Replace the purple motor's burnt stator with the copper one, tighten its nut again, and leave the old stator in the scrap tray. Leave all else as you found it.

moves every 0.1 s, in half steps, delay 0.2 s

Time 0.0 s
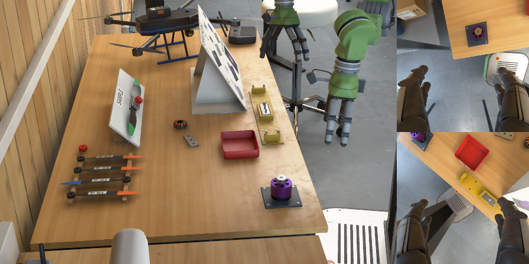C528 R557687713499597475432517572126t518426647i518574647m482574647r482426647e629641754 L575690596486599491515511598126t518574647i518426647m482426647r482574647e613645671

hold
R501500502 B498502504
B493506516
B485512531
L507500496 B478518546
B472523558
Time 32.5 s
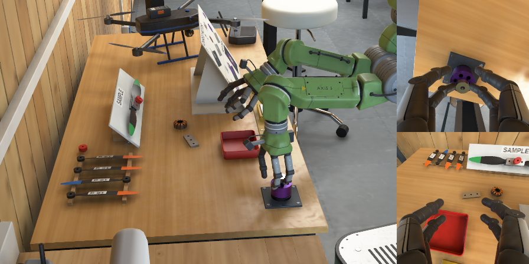C528 R513719692424562481476500597071t518457647i518543647m482543647r482457647e635698717 L540733609501600500475500597044t519530647i518470647m482479645r482521646e617668617

Re497498499 L509498518501620502500e509526506
Re497496499 L514500515500620500500e509528506
L516500511500622500500m500495500r500505500
L519500507500620500500m500494501r500506501
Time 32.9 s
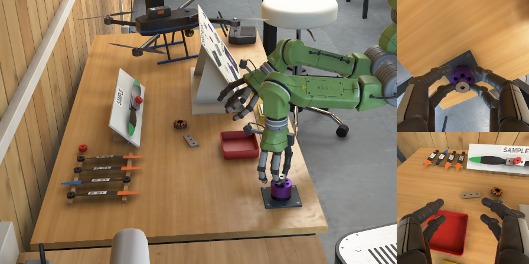C528 R513719692424562481476500597071t518457647i518543647m482543647r482457647e635698717 L541733613500600500556500583043t519529647i518471647m482478646r482522646e618672619

L519500504500620500500
L520498502500620500500m500497501r500503501
L520500497499620498500m500498500r500502500
L516498492499620498500
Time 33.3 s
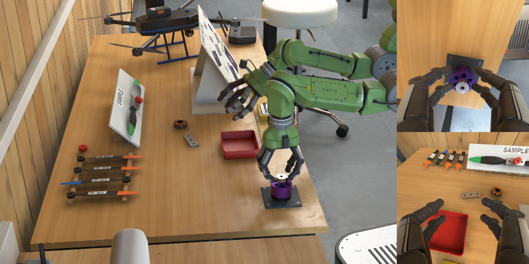C528 R513719692424562481476500597071t518457647i518543647m482543647r482457647e635698717 L544733615499600500600501509042t519529647i518471647m482473646r482527646e622677620

L517500489500620500500
L515500486500620500500m500499500
L511500484499620498500
L506498482499620498500
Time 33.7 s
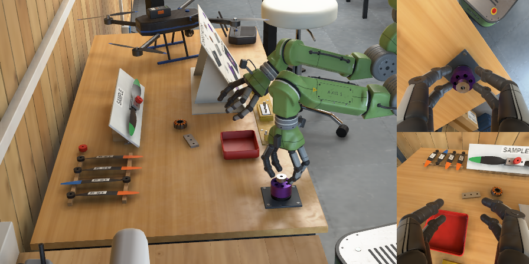C528 R513719692424562481476500597071t518457647i518543647m482543647r482457647e635698717 L548733614500600500570500429042t519529647i518471647m482472646r482528646e624681619

L503498482500620500500
L498498482500620500500
L497500483500620500500
L492498486500620500500
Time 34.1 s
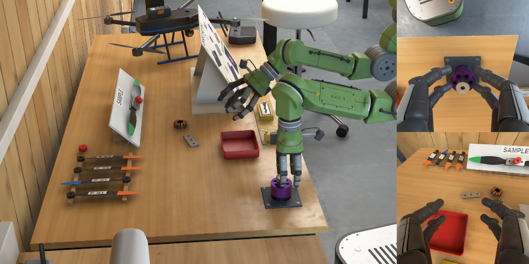C528 R513719692424562481476500597071t518457647i518543647m482543647r482457647e635698717 L549733610500600500489500401042t519529647i518471647m482471646r482529646e625684618

L488498489500622500500
L486498492500620500500
L484498493498620501500
L485498498498620501500
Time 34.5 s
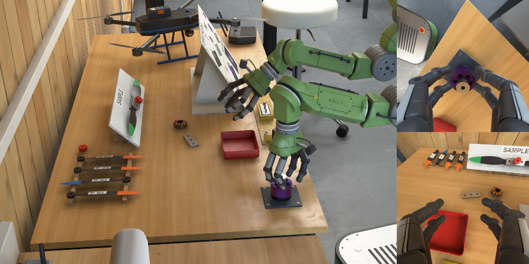C528 R513719692424562481476500597071t518457647i518543647m482543647r482457647e635698717 L547733607500600500416501446042t519529647i518471647m482471646r482529646e622686617

L485498502501618502500
L487498506501608502500
L490500506500592500500
L494498506500554500500
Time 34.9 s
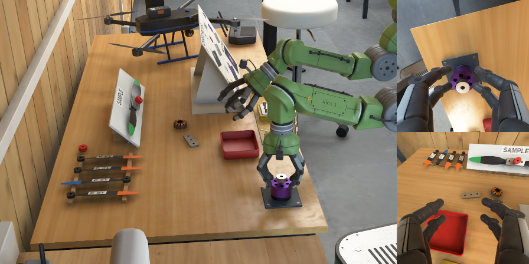C528 R513719692424562481476500597071t518457647i518543647m482543647r482457647e635698717 L543733606500600500404500530042t519529647i518471647m482471646r482529646e618688616

L499498503500520500500
Re497508499 Le500512500
hold
hold
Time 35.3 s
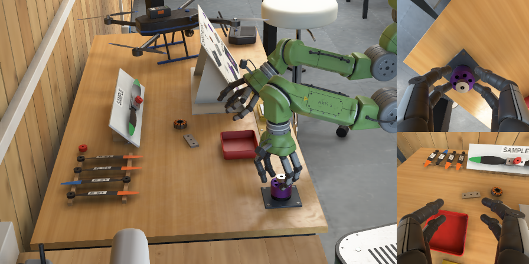C528 R513719692424562481476500597071t518457647i518543647m482543647r482457647e635698717 L542733607501600500426500567042t519529647i518471647m482471646r482529646e616688616

Lm500508500r500492500
Lm500511498r500489498
Lm500511498r500489498
Lm500511498r500489498
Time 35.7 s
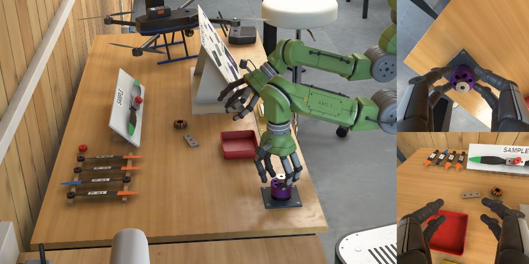C528 R513719692424562481476500597071t518457647i518543647m482543647r482457647e635699717 L542733607501600500426500567042t519529647i518471647m482473646r482527646e616689616

Lm500510498r500490498
Lm500510498r500489498
Lr500490497
hold
Lm500510497
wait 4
L502500499
hold
hold
Re497498499 L508500497498464501500e504508500
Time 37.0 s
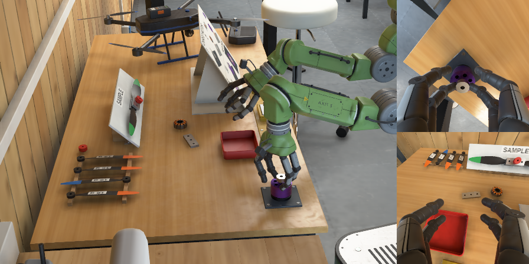C528 R513719692424562481476500597071t518457647i518543647m482543647r482457647e635699717 L542733607501600500426500567042t519529647i518471647m482481646r482519646e616689616

L513500494498426501500
L517500494501400502500
L518500496500386500500
L521500499500380500500
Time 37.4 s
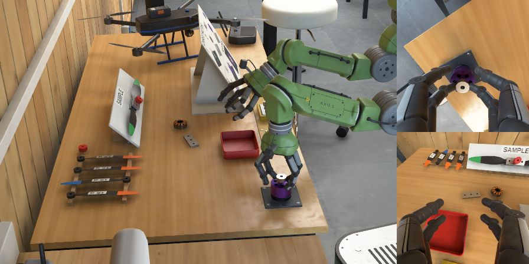C528 R513719692424562481476500597071t518457647i518543647m482543647r482457647e635699717 L543733607500600500408500538042t519529647i518471647m482481646r482519646e617690616

L520500502500380500500
L518500506500380500500
L516500511500380500500e515492505
L513500513500380500500e510494505
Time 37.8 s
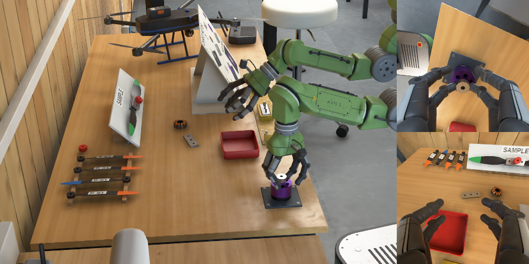C528 R513719692424562481476500597071t518457647i518543647m482543647r482457647e635699717 L547733606500600500411500454042t519529647i518471647m482482646r482519646e621688616

Re497502499 L510500515500380500500
L506500517502380499500
L503500517502380499500
L499500517500380500500
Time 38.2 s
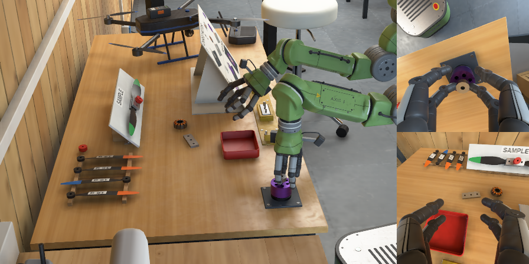C528 R513719692424562481476500597071t518457647i518543647m482543647r482457647e635698717 L549733610500600500479500402042t519529647i518471647m482482646r482519646e624687618

L496500517500380500500
L492498514500380500500
L489500512501380502500
L486500508501380502500e488484503
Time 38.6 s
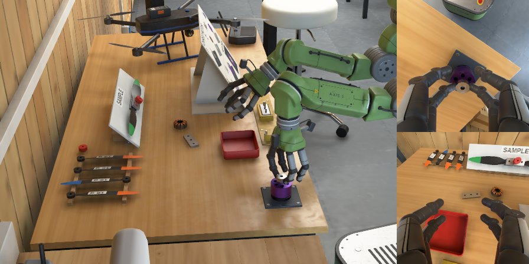C528 R513719692424562481476500597071t518457647i518543647m482543647r482457647e635699717 L548733613500600500562500422042t519529647i518471647m482481646r482519646e624682619

L487498506501380502500e486486500
L485498502501382502500
L485500498501380502500
L484498493501380502500
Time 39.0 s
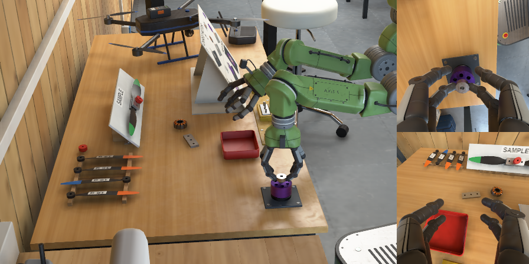C528 R513719692424562481476500597071t518457647i518543647m482543647r482457647e635698717 L545733615500600500600500498042t519529647i518471647m482481646r482518646e622678620

L486498490501380502500
L490498487501380502500
L493498485501380502500
L497498483501380502500e493488493
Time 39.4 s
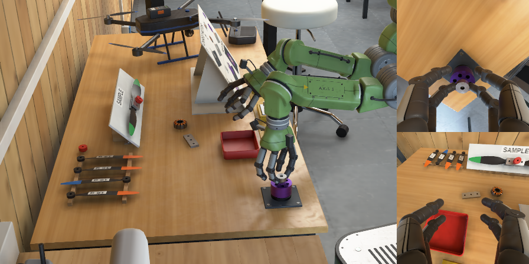C528 R513719692424562481476500597071t518457647i518543647m482543647r482457647e635698717 L541733613500600500565500576042t519529647i518471647m482481646r482518646e619673619

L500500481500382500500
L504500483500392500500
L504498488501410502500
L505498492501446502500
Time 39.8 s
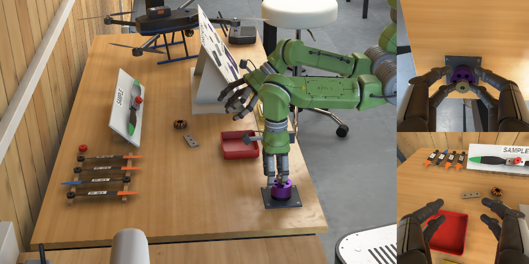C528 R513719692424562481476500597071t518457647i518543647m482543647r482457647e635698717 L540733610500600500485500599042t519529647i518471647m482481646r482519646e617670618

L503500498500480500500
hold
hold
Lm500508498r500493498
